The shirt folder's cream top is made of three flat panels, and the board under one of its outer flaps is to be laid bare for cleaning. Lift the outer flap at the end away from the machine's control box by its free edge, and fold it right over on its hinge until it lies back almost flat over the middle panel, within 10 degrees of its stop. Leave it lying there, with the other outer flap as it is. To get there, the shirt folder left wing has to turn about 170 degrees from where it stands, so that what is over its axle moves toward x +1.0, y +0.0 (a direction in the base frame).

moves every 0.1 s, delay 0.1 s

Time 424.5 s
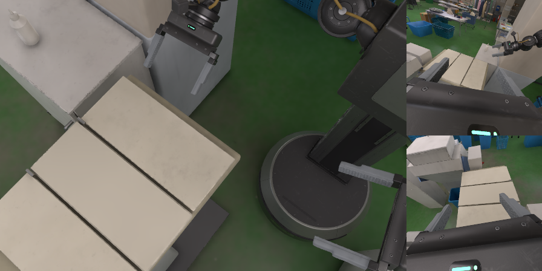C569 R483663346453553429415496553110e532613454 L548627275413528541543501590110e640646212

hold
R500497500 L500498500
R500491500e500491500 L500491500e500491500
R500483500e500483500 L501482500e500483500
R501476500e501477500 L501475500e500476500
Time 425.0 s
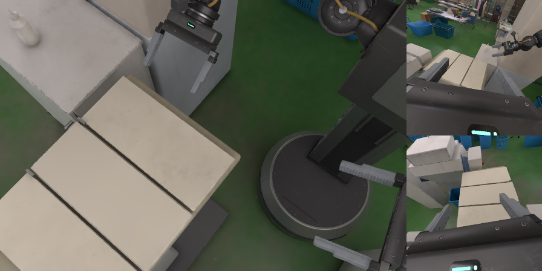C569 R483659346453553429415496553110e532610454 L547623275413528541543501590110e640642212

R501474500e502477500 L501475500e500476500
R501477500e501478500 L500478500e500478500
R500479500e500479500 L500479500e500479500
R499480500e499479500 L500480500e500479500
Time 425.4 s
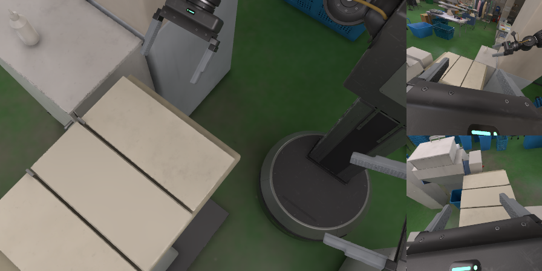C569 R483649346453553429415496553110e533600454 L548613275413528541543501590110e640633213

R499479500e499479500 L500479500e500479500
R500482500e498481500 L500482500e500482500
R501489500e498487500 L501489500e501488499
hold
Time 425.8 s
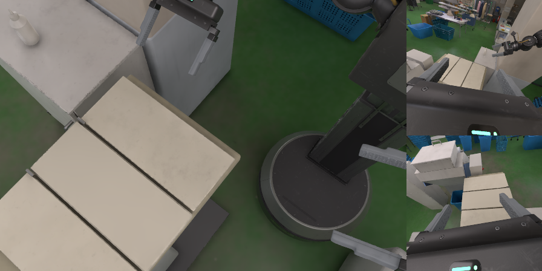C569 R483642346453553430415496553110e532593454 L548606275413528541543501590110e640625212

hold
hold
hold
hold
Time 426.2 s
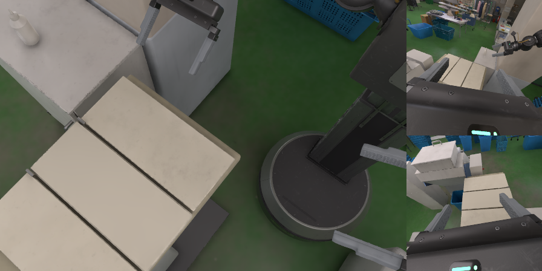C569 R483642346453553429415496553110e532592454 L548606275413528541543501590110e641625212

R501505499501500496500
R501512497502500492500
R501521494504500488500
R501527492505500484493 L499500499
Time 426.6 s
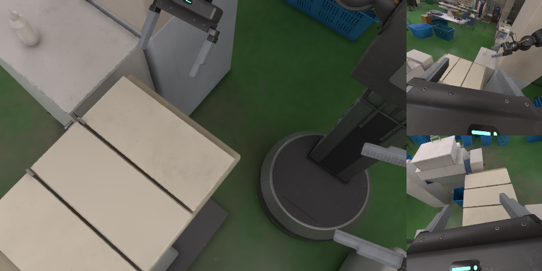C569 R484647345459560431415503553110e528592452 L548606275413528541543501590110e641625212

R503532490505500483500
R505535490504501482484
R507537491504503482500
R510540492504504483490
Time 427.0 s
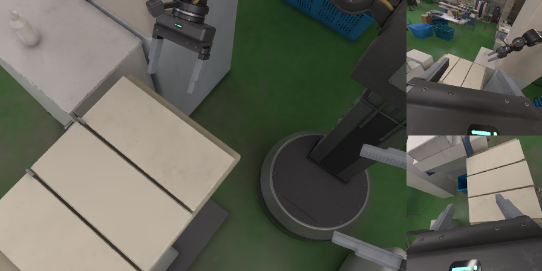C569 R485661341476573436419521555094e517595444 L548606275413528540542501591110e640625212

R512542491503505484500
R514543491502506483489
R515544492501508484500
R516545493499509485490
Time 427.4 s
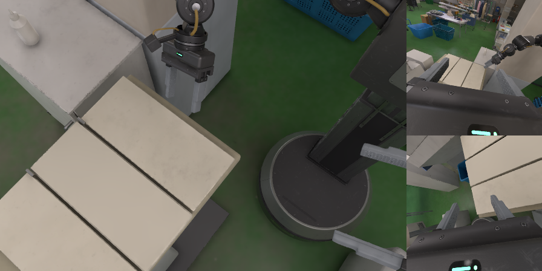C569 R491679337488579440432538563073e506607438 L548606275413528540543501591110e640625212

R518546494498509485500
R519544495497509486492
R521544497497510487500
R521544499496511487497
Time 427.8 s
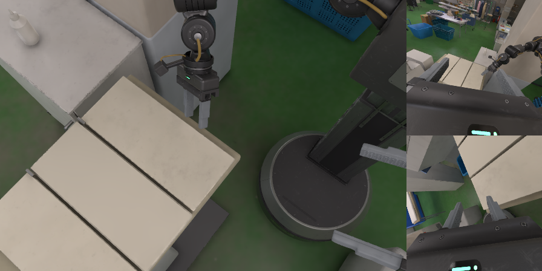C569 R497696335496579438448551568054e502617436 L548606275413528541543501590110e640625212

R521542500494512488500
R520539502493512490500
R519537504492513491500
R518535505492513492500
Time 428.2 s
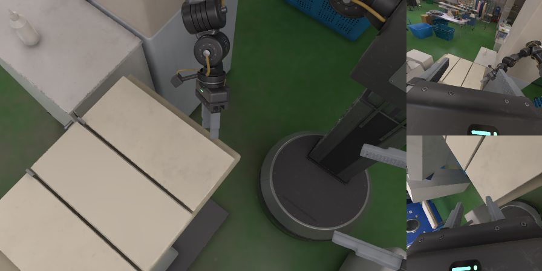C569 R507716335497572431472566570051e500630435 L548606275413528541543501590110e641625212

R518534505491513492500
R517532505491513493500
R515531506490514494500
R513530506490514495500
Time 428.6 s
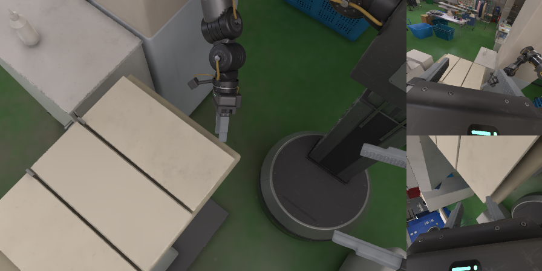C569 R514729337490564424493576564051e502644436 L548606275413528541543501590110e640625212

R511527505490513497500
R509523504492511498500
R507518503494508499500
R504511501495506499500
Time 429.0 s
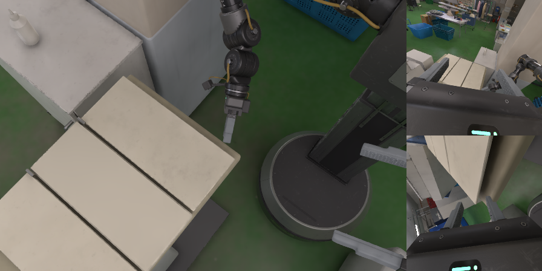C569 R518739339481555419505583555051e508660437 L548606275413528541543501590110e640625212

R502506500
hold
hold
hold
R498502494
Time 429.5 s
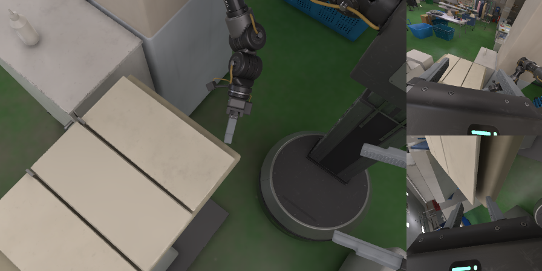C569 R518741339478553418507585553051e510663437 L548606275413528541543501590110e640625212

R496504487
R494505481
R493506480
R494504480
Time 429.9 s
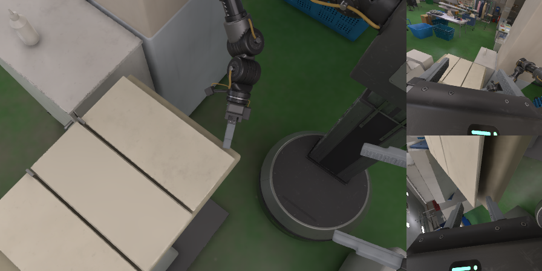C569 R516743334478553418507585553051e510668435 L548606275413528541543501590110e640625212

R495501483
R497497488500501501500
R498492493
R500484497500501502500
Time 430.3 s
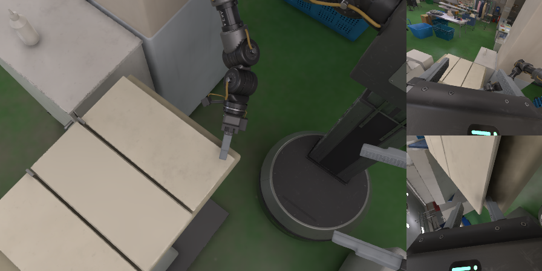C569 R515743328478553418507584553052e509670433 L548606275413528541543501590110e640625212

R499476497500502504500
R497468494501503505500
R494461490501504507500
R490456484502505508500
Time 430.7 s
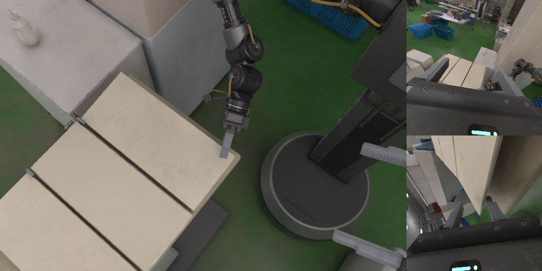C569 R514733326472553420505584554052e508667433 L548606275413528541543501590110e640625212

R486457480503506509500
R482459475505507509500
R480464472507509509500
R478469470510510509500
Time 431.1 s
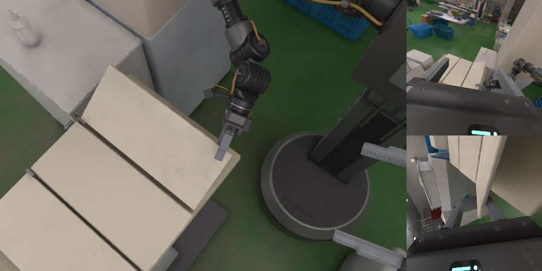C569 R508715318458554427500580559052e506673426 L548606275413528540542501591110e641625212

R479475470512510508500e506547452
R478479470514511507500e510549445
R479484472516511505500e506538440
R477487474517510505500e497521436
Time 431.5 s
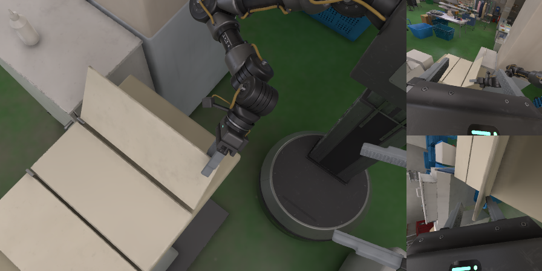C569 R499706306442560445502568573051e509690404 L548606275413528541543501590110e640625212

R477489473517508505500e492508437
R477493472517507506500e492501440
R478495472518505506500
R478498473519504506500
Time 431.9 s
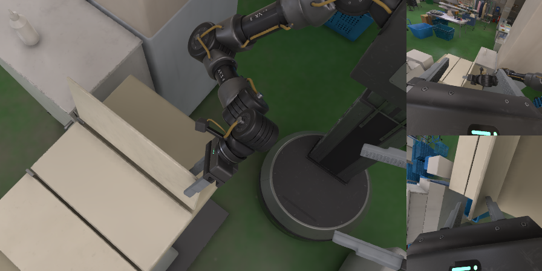C569 R490702295432566469507548588051e506692379 L548606275413528540542501591110e640625212

R479500474518502506500
R480503475519501505500
R481505477519500504500
R482507478519499504500
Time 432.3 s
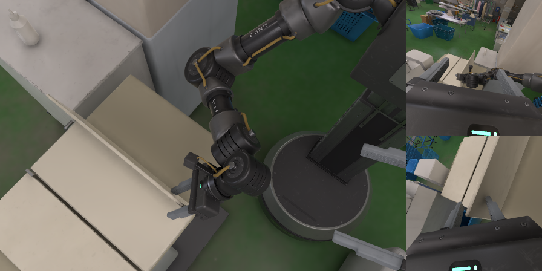C569 R481702284426567490507522597051e506689360 L548606275413528540542501591110e641625212

R483509479519498504500
R485511481519498504500
R486512482519497503500
R487514483519497502500
